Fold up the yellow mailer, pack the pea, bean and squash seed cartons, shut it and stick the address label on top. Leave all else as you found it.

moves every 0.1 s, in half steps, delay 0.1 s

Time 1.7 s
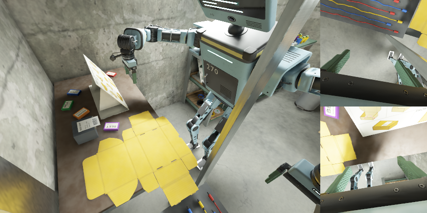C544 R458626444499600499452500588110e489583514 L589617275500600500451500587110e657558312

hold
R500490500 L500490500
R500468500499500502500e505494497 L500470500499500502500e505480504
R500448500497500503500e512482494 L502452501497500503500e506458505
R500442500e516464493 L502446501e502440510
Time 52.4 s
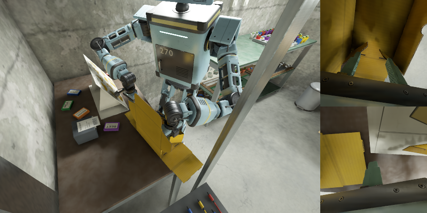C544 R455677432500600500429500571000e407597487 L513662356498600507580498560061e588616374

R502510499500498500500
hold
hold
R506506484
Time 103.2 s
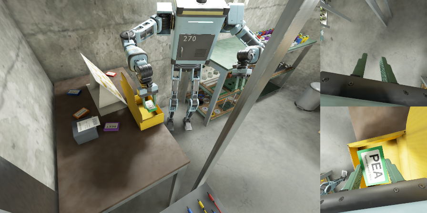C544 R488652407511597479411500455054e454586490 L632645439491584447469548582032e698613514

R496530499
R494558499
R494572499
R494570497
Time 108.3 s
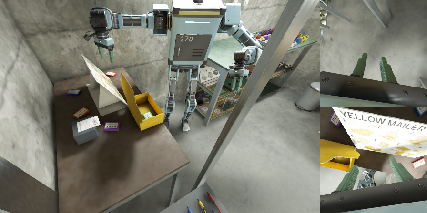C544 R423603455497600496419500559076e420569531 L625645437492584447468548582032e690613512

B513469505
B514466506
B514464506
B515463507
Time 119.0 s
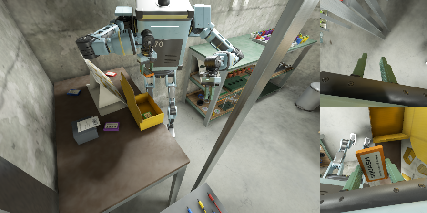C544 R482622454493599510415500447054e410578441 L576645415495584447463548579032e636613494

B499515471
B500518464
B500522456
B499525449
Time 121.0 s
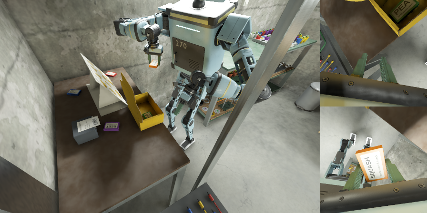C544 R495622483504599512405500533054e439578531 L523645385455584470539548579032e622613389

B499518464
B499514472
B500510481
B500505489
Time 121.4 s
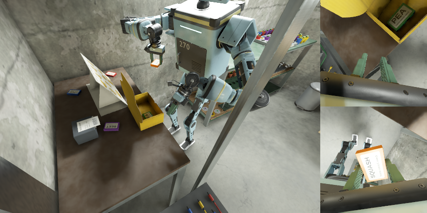C544 R498622486505599511410500543054e448578540 L515645385452584476547548574032e613613377

hold
hold
hold
hold
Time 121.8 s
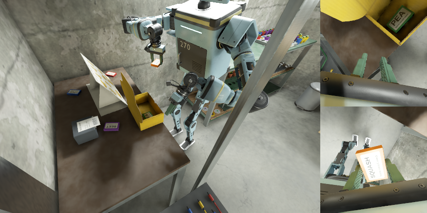C544 R498622486506599511411500545054e449578541 L513645386452584476549548573032e612613375

hold
R482524456497480500500
R464546415497458500500
R459556398497450500500
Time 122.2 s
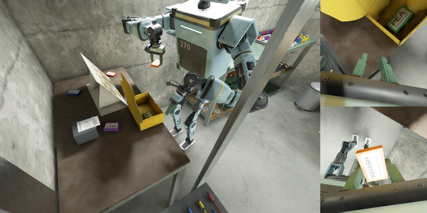C544 R497624483505599510408500540054e449579539 L513645386452584476549548573032e612613376

R460556396494450500500
R459556398494450500500
R459556398494450500500e523514435
R457556396494450500500e528512434
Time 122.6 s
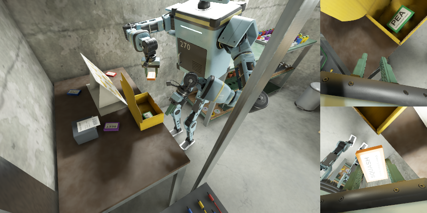C544 R488636461502600510400501503054e453585525 L513645386452584476549548573032e612613375

R457556396493450501500e533514431
R459558398493450501500e538516430
R461552403494454500500
R477532439496472501500
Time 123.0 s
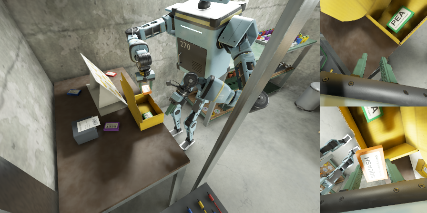C544 R479648439499600506406501467054e460587510 L513645386452584476549548573032e612613376

R492510477
R497500497499498501500
hold
hold
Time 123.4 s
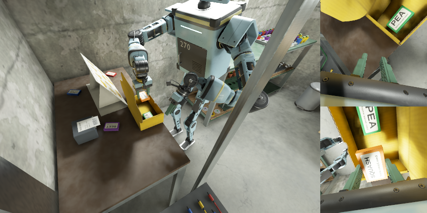C544 R475653431498600505411500455054e464589504 L513645386452584476549548573032e612613375

R496530499
R490560498
R490574498
R493568496
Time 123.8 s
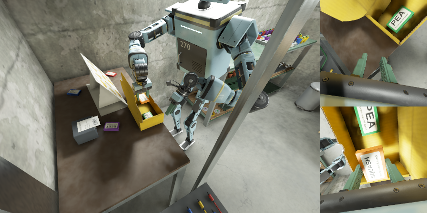C544 R474659431498600505411500455054e465592504 L513645386452584476549548573032e612613376

R494566497
R494560497
R496546499
R497530500
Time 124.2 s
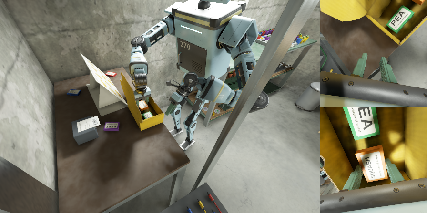C544 R473674430498600505411500455054e469600502 L513645386452584476549548573032e612613375

R499514499
hold
hold
hold
hold
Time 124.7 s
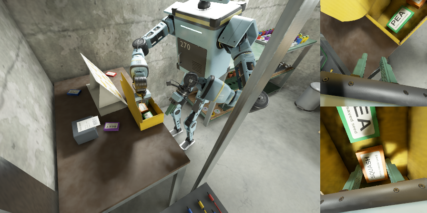C544 R472678430497600505411500455054e471602502 L513645386452584476549548573032e612613376

R500502500499500499513
hold
R500500500500500500500
hold
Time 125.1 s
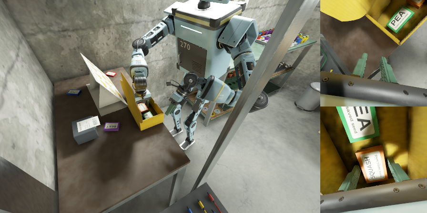C544 R472678430498600504411500455067e470602502 L513645386452584476549548573032e612613376

hold
hold
R503470500e487478504
R506438503e477462508
R506412506e473454512
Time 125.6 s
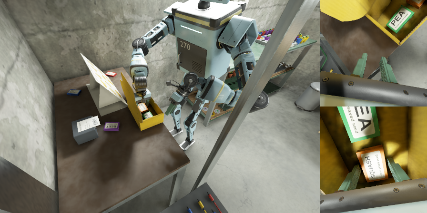C544 R473676430498600504411500455067e470600502 L513645386452584477549548573032e612613375

R506404511500504500500e472454517
R494416537500516500500e461460538
R478440566501532499500
R465470590501546499500
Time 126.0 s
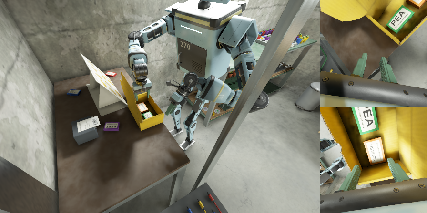C544 R473656434497600504409499460067e462591507 L513645386452584477549548573032e612613376

R459490604501552499503
R458498608501554499500
R456496607501554499500e471494610
R455498606500554500500e478490609
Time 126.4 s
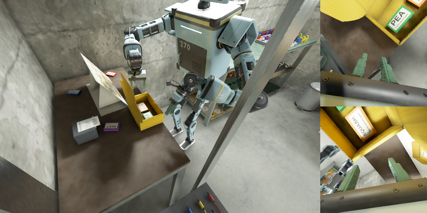C544 R465652455500600505400500496070e453590529 L513645386452584477549548573032e612613375

R452498606501556501503
R445500601501556499500
R435500594501554499500
R428504587501554499500
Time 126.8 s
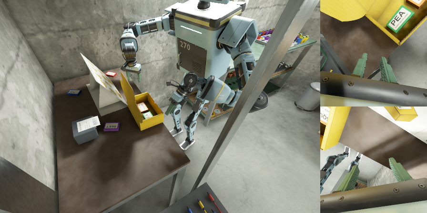C544 R454651478502600504407500537073e450588553 L513645386452584476549548573032e612613375

R421504580500554500500
R417504578501554501500e512486564
R416504580503554500500e512484555
R414502578500554500500e512488550
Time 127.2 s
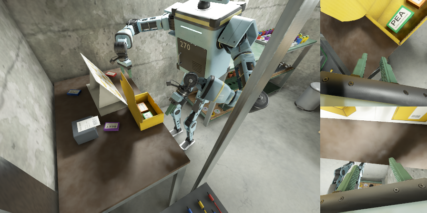C544 R438652497504600503430500571073e452587570 L513645386452584476549548573032e612613375

R417506578500554500500e511494543
R416504577501554501500e511494534
R416504577501554501500e510494524
R417504578500554500500e507496518
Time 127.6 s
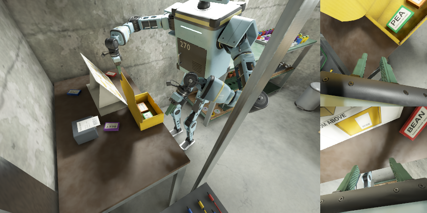C544 R419653514505600502464500593073e455585579 L513645386452584476549548573032e612613375

R419508577500554500500e504500510
R424518574501552501500e500506500
R433530566501550501500e499510493
R450550555501548501500e497520486
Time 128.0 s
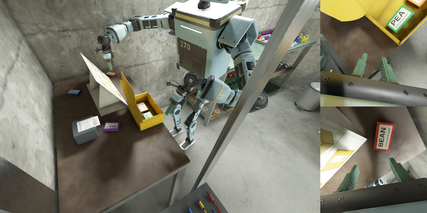C544 R402655531506600499504500600073e456584581 L513645386452584476549548573032e612613376

R464558541501540501500e497524483
R481538521499524501500e500516489
R496516507500508500500
hold
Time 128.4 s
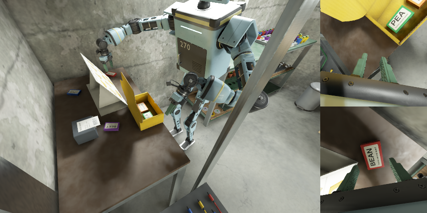C544 R394665541506600498533500594073e455589578 L513645386452585476549548573032e612613375

hold
R501522499
R501542499
R501548499501498501500
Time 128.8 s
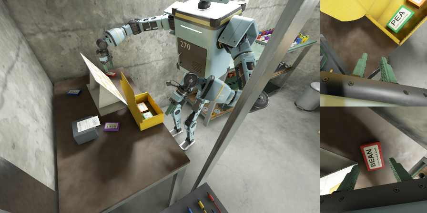C544 R394667540505600498533500594073e456589577 L513645386452584476549548573032e612613376

R500540497501498501497
R501536499
R500530500
R500518500
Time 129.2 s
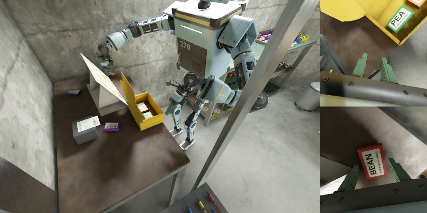C544 R394676540505600499532500595070e456594574 L513645386452584476549548573032e612613376

hold
hold
hold
R500500500499500501497
R500500500499500501496
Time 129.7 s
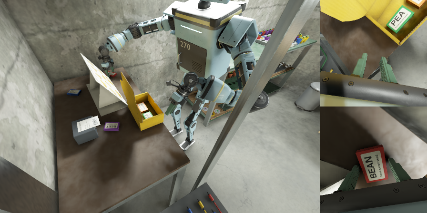C544 R394678540505600499532500595070e456595573 L513645386452584476549548573032e612613376

R500500500500500500497
hold
R500500500500500500497
hold
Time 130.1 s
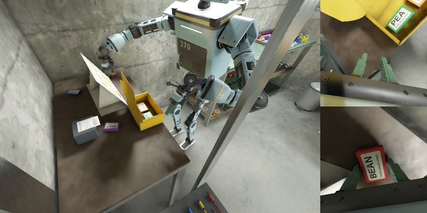C544 R394678540505600498532500595064e456595573 L513645386452584476549548573032e612613376

R500500500500500500497
hold
R500500500500500500497
hold
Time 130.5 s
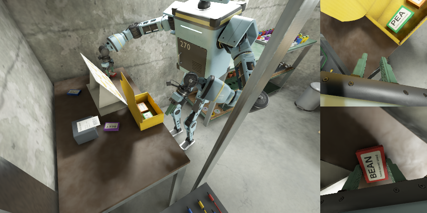C544 R394678540504600498532500595058e456595573 L513645386452584476549548573032e612613376

R500500500500500500497
hold
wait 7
R500448500500494500500
R503396497500486500500
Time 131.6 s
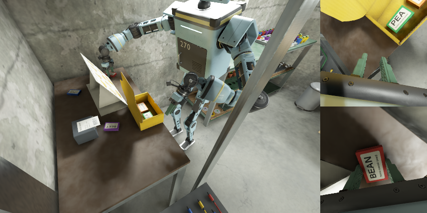C544 R394678540504600498532500595054e456595573 L513645386452584476549548573032e612613376

R516380485500482500500e502442542
R537402466500480500500e504452535
R560436441500480500500
R579470423500480500500
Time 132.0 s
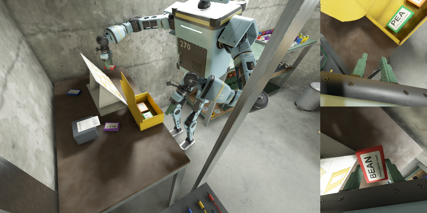C544 R398656536504600499520501598054e456585582 L513645386452584476549548573032e612613376

R587490418500482500500
R589496416500484500500
R589498413500484500500e492504477
R587498415500482500500e488504467
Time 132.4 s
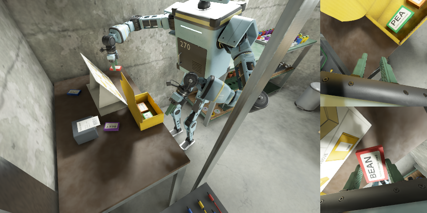C544 R416652519503600500506500600054e456584582 L513645386452584476549548573032e612613376

R589496413500482500500e486506460
R590498415500484500500e485512453
R587498415499484501500e485512445
R587498415499482501500
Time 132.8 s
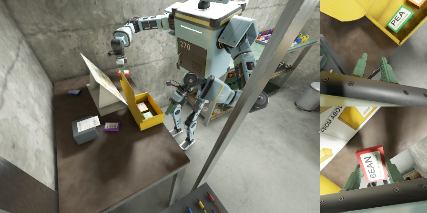C544 R435652500502600500494500600054e453586573 L513645386452584476549548573032e612613375

R583496410500482500500
R577500408499484499500
R568500400499484499500
R559500395500482500500e501508390
